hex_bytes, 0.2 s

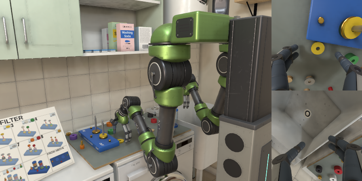R 358 420 1456, 2 97 24, -7 24 -97, 62, tips 0 -40 146, 12 39 147, -12 39 147. L -99 493 1084, -9 99 9, -69 -13 71, 99, tips 0 59 145, 12 -57 147, -12 -57 147. Base. Camera 546, -1 21 98, 100 3 0

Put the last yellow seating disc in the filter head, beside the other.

80080080080080080080B80080080080080080080080080080B8058118158088015F180079E7F88008547FC80085F7FB800800800
